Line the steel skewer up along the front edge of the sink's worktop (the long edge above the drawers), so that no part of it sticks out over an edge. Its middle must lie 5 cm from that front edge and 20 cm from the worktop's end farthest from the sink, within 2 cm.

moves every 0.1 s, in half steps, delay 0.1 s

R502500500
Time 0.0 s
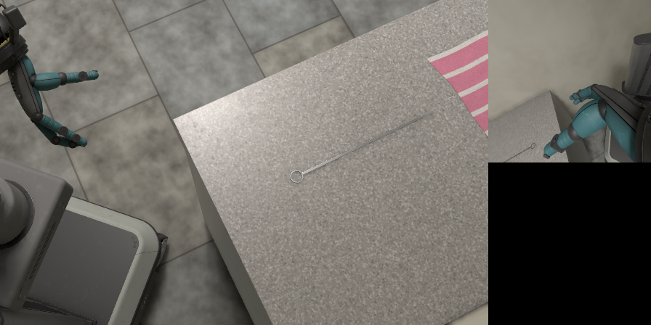C573 R439699333586551500481533408081t513490603i518589604m503590605e344720360

Rm500499500
Ri498500500m500484499
Ri496500500m500463488
Ri496500500m501452468
Ri497500500m502463463
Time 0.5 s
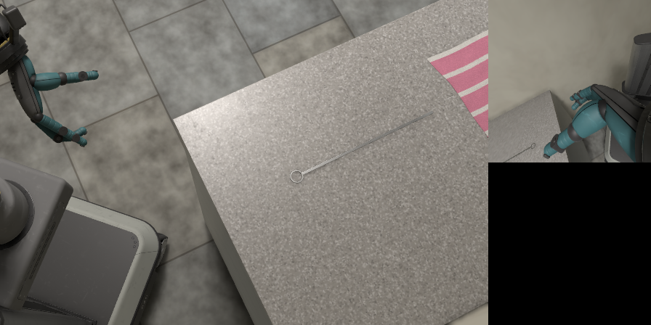C573 R440700333586551500481533408074t513490603i515589604m503564600e344720360

Rm502482472
Rm501495487
Rm500498494
Rm500500495
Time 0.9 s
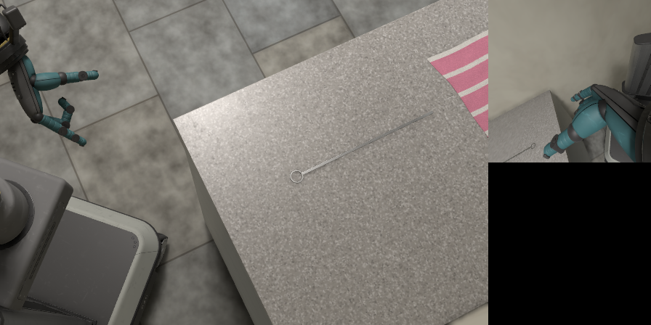C573 R440700333586551500481533408061t513490603i513589604m505536566e344720360

Re491488484
Re479472459
Re471458437
Re470450421
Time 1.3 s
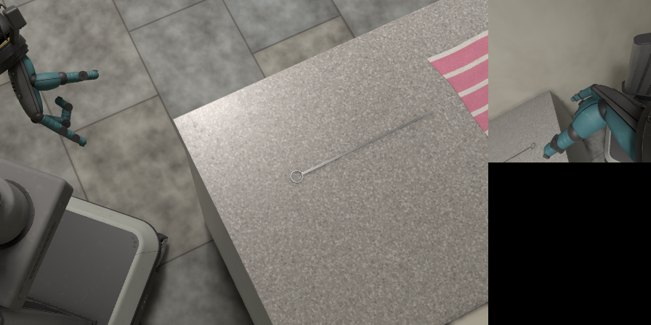C573 R439700333586551500481533408061t513489603i513589604m505537562e342719358

Re476448414
Re484450411
Re493452411
Re501454411
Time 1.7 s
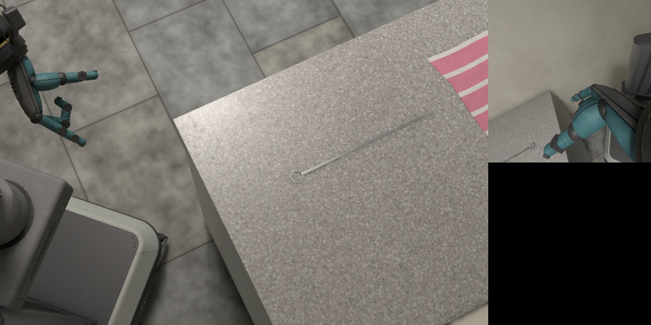C573 R439699333586551501481533408061t513489603i513589604m505537562e338711345

R506500501t500502501i500498501e509458412
R520506504498498502500t500507501i499493501e520464437
R540510506498496502500t500510498i499489496e529472463
R568522509495490503500t500512494i500488492
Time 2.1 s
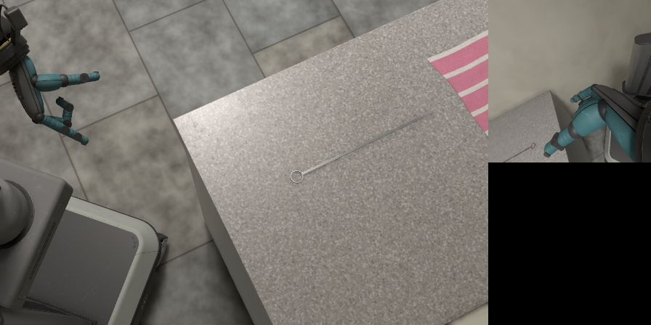C573 R440700333586551501481533407056t513492604i513584605m505537562e339704331

R591532511493486503500i500491489
R618548512491482502500i501491488
R638562512489480504500t497499492i501490493
R648576514487476504500i501490496
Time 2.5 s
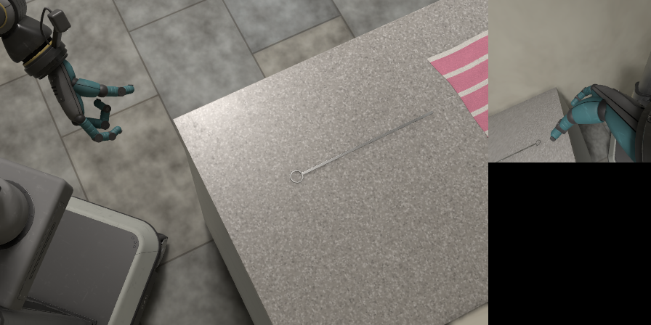C573 R455705335585553505487529405032t513508607i513569593m505537562e347699329

R650586514487474504500t499499487i501491499
R648592514489474504500t499506492i500495500
R646596514489472504500t500510495i500495500
R644600513489472504500t501511497i501495500
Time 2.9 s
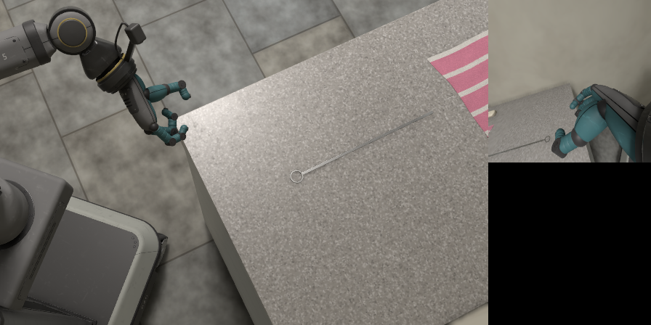C573 R478719337582556512499522402026t513510592i514560591m505537562e365694325

R642602513489472504500t501508499
R640606515489472504500t501507500i500499500
R637610516487472504500t500501499i500496498m500500499
R635616516487472504500t500498500i500499500m500500501
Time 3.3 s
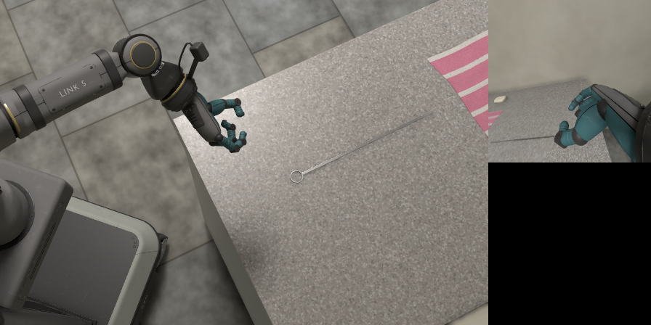C573 R501735339578559520513516402014t514520591i515556591m505537562e392696313

R633618515485474503500t500502500
R630620515485474503500i500501501m500500501
R628622514485472503500t501504500
R623624515485472503500t501504498i501496498m500500499
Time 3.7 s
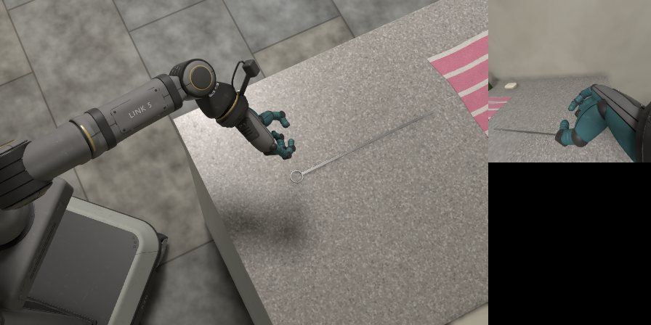C573 R522753341573563526527510404011t514522591i515555591m505536563e413707310

R621624515487472506500t501501500i499500500
R611618515487474504500t500501500i499501500e580624530
R597610514487476504500i499502501e565626531
R579596513489480502500e550616536
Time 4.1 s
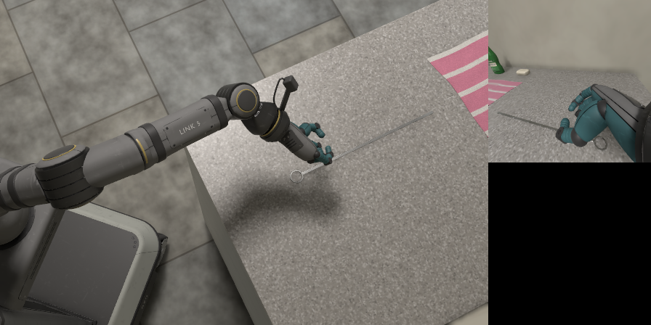C573 R541773344566567533540504409009t515524590i515554591m505536562e429725314

R565582512492484500500
R549566511494488501500
R535550509496494499500
R521534506
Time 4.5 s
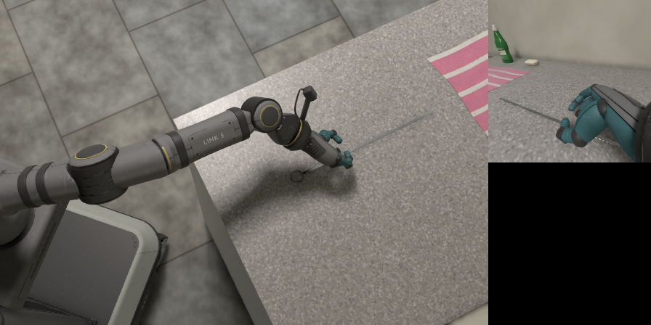C573 R551786346562570535548501412009t515524590i515555591m505536562e435743320

R511520504
hold
hold
R502500502
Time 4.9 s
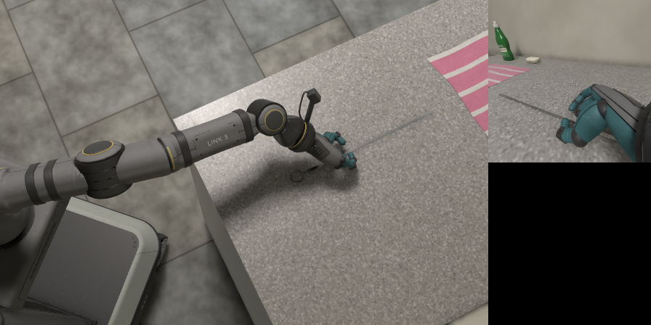C573 R553790347563570535549500413009t515524590i515555591m505536562e436750324

hold
hold
hold
hold
R498500500
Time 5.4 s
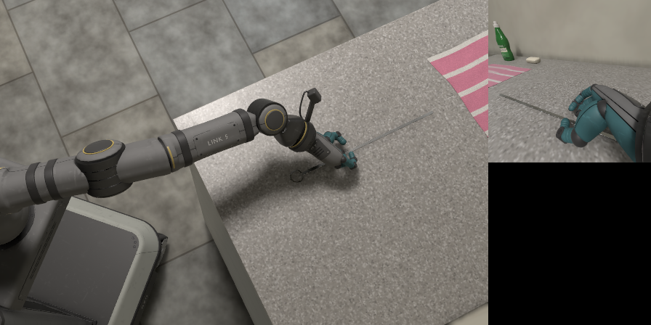C573 R553790347563570535549500413009t515524590i515555591m505536562e436751325

R498504498
R499508494500498500500
R501512494
R501514494
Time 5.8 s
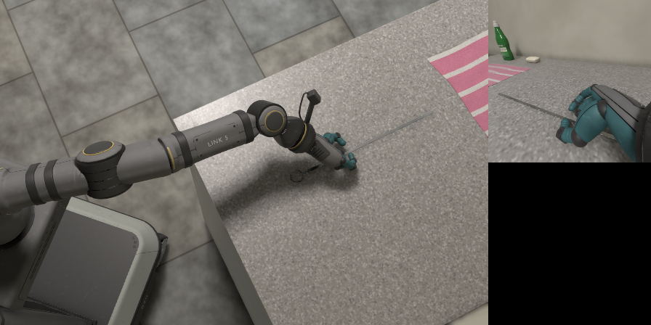C573 R553791346563570535549500413009t515524590i515555591m505536562e436750324

R500514498
R500514498
R500514500
R500514500
